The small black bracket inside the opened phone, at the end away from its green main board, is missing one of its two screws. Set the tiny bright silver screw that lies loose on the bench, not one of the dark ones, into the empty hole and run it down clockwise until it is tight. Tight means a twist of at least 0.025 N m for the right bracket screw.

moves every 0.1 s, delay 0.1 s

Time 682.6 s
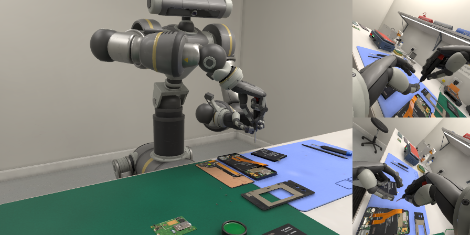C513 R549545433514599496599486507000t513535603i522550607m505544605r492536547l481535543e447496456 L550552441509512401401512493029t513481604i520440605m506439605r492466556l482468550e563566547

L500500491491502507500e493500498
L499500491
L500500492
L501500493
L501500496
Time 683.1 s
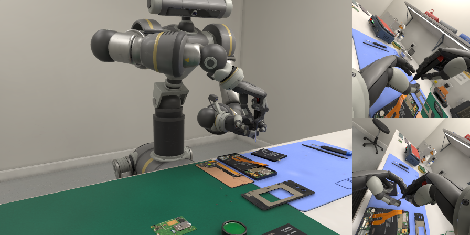C513 R549545433514599496599486508000t513535603i522550607m505544605r492536547l481535543e447496456 L550552436505500400400500495029t513481604i520440605m506439605r492466556l482468550e561566545

hold
L500500500
hold
hold
Rm500496498
hold
R500499500
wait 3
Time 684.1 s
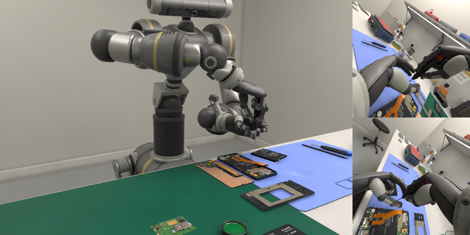C513 R549545433514599496599486508000t513535603i522550607m505544605r492536547l481535543e447496456 L550552435505500400400500495029t513481604i520440605m506439605r492466556l482468550e561565544

L501500500t500498500i500501500m499502500
L502500501t500495500i500505500m499506500
Lt500495500
Lt500495500i500505500m500506500
Lt500496500i500505500m500506500
Lt500496500i500505500m500506500
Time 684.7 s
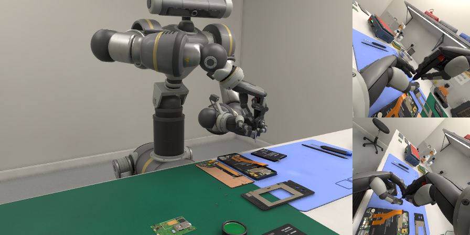C513 R549545433514599496599486508000t513535603i522550607m505544605r492536547l481535543e447496456 L550552435505500400400500495019t513476604i520445605m505445606r492466556l482468550e561565544

Lt500496500i500505500m500506500
Lt500496500i500505500m500506500
Lt500496500i500505500m500506500
Lt500495500i500501500m500506500
Rt497509496i496488496m500498499 Lt500494498i499504499m500503498r500500499l501500499
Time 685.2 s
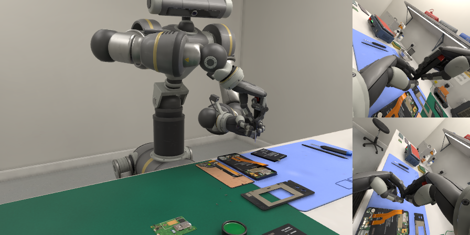C513 R549545433514599496599486508000t513535603i522550607m505544605r492536547l481535543e447496456 L551552435505500400400500495007t513472605i520450606m505454606r492466556l482468550e561565544

Rt497507498i497489497m500499500 Lt501487495i498506497m500505496r500500498l501500498
R500500500 Lt502482492i498510496m499508494r500500497
Rt497507497 Ll501500498
Rt498508497 Lt503482493i499510497r500500498l501500498
Lt502488496i499507498m500505498r500500498
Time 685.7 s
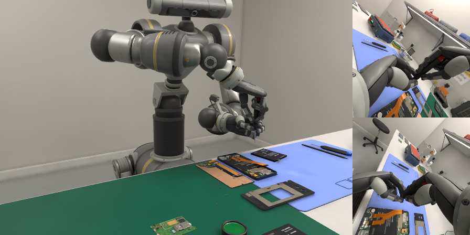C513 R549545433514599496599486508000t513534604i523549607m505544605r492536547l481535543e447496456 L550552435505500400400500495004t512470604i520451605m505455605r492466553l482467549e561565544

Lr500500498l500500498
Lr500500498l500500498
Rt498506498i497493498m500499499 Lr500500498
Rt499502499i499498499
Rt500499500i500501500m500501500 Lr500499498l500499498
hold
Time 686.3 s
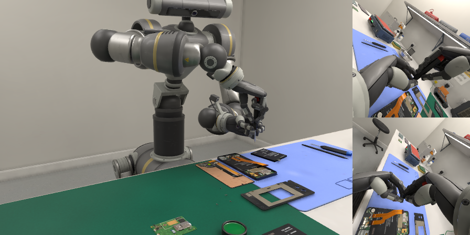C513 R549545433514599496599486508001t513534604i523550607m505544605r492536547l481535543e447496456 L551552435505500400400500495004t512470604i520452606m505455605r492467550l482467545e561565544

Rt500499500m500502500
Rt500499500i499500500
Rt500497500i499503499m500504500 Lt503487496r500499499l500499499
Rt500493500i499508499m500509500r500499502l500499502
Rt500490501i498510498m500514500
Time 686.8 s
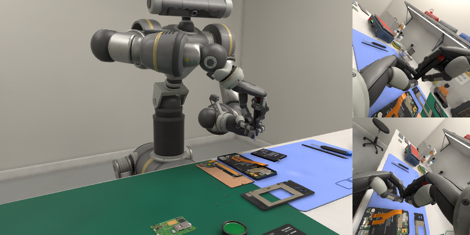C513 R549545433514599496599486508006t513531604i523553607m505547605r492536547l481535543e447496456 L550552435505500400400500495004t512470604i520451606m505455605r492465548l482466543e561565544

Rt500487501i497510498m500515500r500498505l501498505
Rt500491500i498504499m500508500r500499504l500500503 Lr499499499l500499500
Rt500496500i499500500m500502500l500500503
Rr500500503l500500501
Rr500499503l501499503
Rl501499502
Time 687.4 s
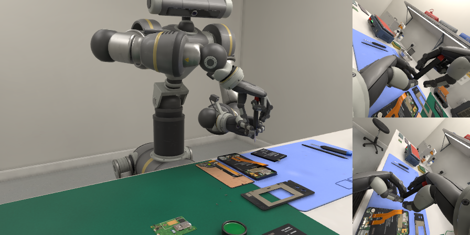C513 R549545433514599496599486508030t512519605i520561605m505561605r492534553l481534548e447496456 L550552435505500400400500495004t513470604i520451606m505455605r491464547l482465543e561565544

hold
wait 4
R500499500
R500494500
R500487500
R500476500 Li498508497m500504498
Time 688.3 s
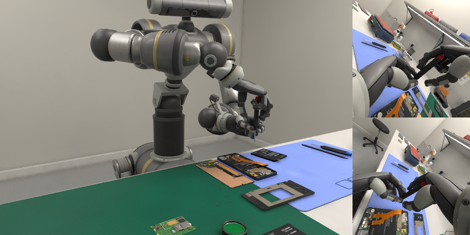C513 R549544433514599496599486508029t512519605i520561605m505560605r492534555l482533550e447496456 L550552435505500400400500495004t513470604i520451606m505455605r491464547l482465543e561565544

R499467500
R500461500e500481500
R500462500e501481501
R500476500
hold
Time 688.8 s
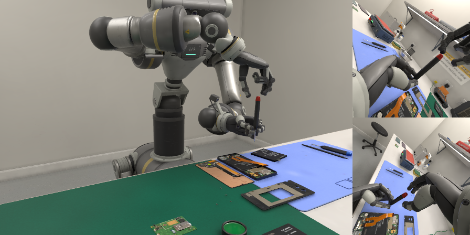C513 R549525433514599496599486508029t512519605i520561605m505560605r492534555l482533550e447488456 L551551435505500400400500495004t513470604i519451606m505455605r491464547l482465543e561565544

hold
hold
R487496496 L519497505507498501500
R473493491 L538495510514496501500e519501508
R466494490500502497500 L545495512517495502500e523499507
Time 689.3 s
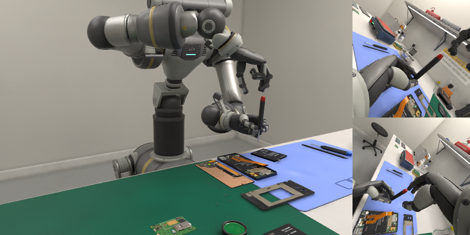C513 R545524432514599496599486508029t512519605i520561605m505560605r492534555l482533550e445487457 L556551436507507401400500493004t513470604i519451606m505455605r491464547l482465543e562565545

R467497493499504494500 L543496512517495502500e520498504
R469501497498508490500 L536497511517495503500e514497501
R471505500498511487500 L529499511518495504500e509496498
R473508502498512486500 L525500511518495504500e507495495
R474508502498512486500 L524501511518495504500e506494493
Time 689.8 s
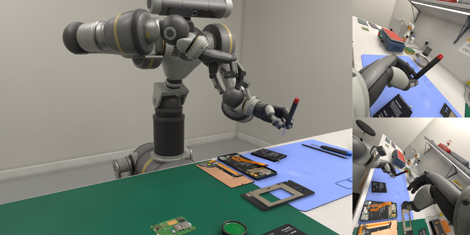C513 R529524429529595490595470495029t512519605i520561605m505560605r492534555l482533550e425491464 L576551442514539409401498484004t513470604i519451606m505455605r491464547l482465543e572564547

R475507503498512486500 L524501511518494505500e506493491
R474507503498513485500 L523501511518494505500e507491490
R474508503497513485500 L523502510518495504500
R476507503497511486500 L523502509517495504500
R483506503499508490500 L518501507512496503500
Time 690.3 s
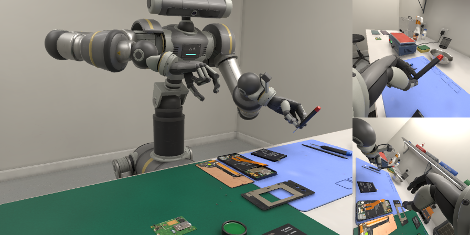C513 R516527431550583476580445477029t512519605i520561605m505560605r492534555l482533550e406495477 L589553449518568429404498474004t513470604i519451606m505455605r491464547l482465543e575560543

R489503501499505494500 L511501505508497502500
R493502501499504495500 L508501503506498501500
R493502501499504495500 L507500502505498501500
R493503501500504495500 L507500503506498502500t502487496i499509497m500503499
R492503500500504496500 L507500503506499502500
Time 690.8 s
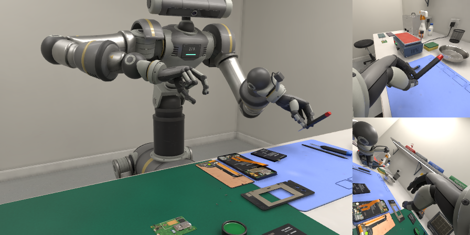C513 R510529432557576470571436471029t512519605i520561605m505560605r492534555l482533550e399498484 L595554451519578440405499469004t513470604i519451606m505455605r491464547l482465543e577557539

R492503501499504496500 L507501503505499501500
R493502501499503496500 L508501503505498501500
R493503501499503496500 L508501504505498502500
R494502500499504495500 L507502503505499502500
R493503501500504495500 L506502503505499502500
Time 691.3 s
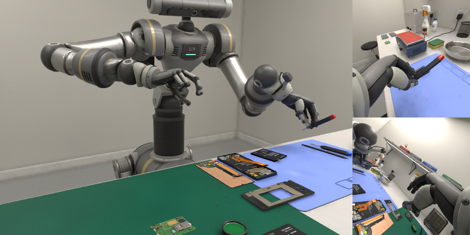C513 R507530432560571465564430467029t512519605i520561605m505560605r492534555l482533550e396504489 L599554453517584449406499466004t513470605i520451606m505455606r491464547l482465543e578555537

R493502501499504496500 L507501503505498502500
R492502501499504496500 L507501503505498502500
R494502500 L512504506508498503500e508493496
R497501499500501499500 L518506509513496505500e503493492
L524508510516495507500e485496486
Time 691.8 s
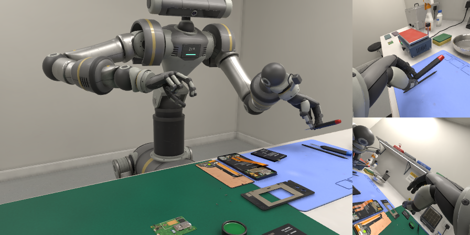C513 R503531432563567461557426464029t512519605i520561605m505560605r492534555l482533550e394513495 L604556456515591461407500463004t513470605i520451606m505455606r491464547l482465543e580553536

L523509511517495508500e474497482
L522509512517495508500t502486495i498510496m500505498e476493481
L523510512516495508500t502484494e484488481
L522514510515495507500t502482493i498511495m500506497e495488485
L519518509513496506500t502486495i498509497m500504498e505490491
